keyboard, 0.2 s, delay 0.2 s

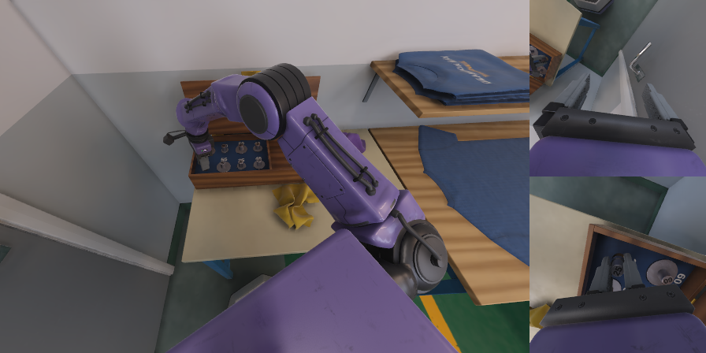R -232 522 434, -12 99 -8, -54 0 84, 23. L -519 124 103, 0 100 0, -85 0 -52, 94. Base. Head -31 54. Camera 615, 0 81 58, 100 0 0

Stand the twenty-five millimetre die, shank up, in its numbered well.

R> f4 x23
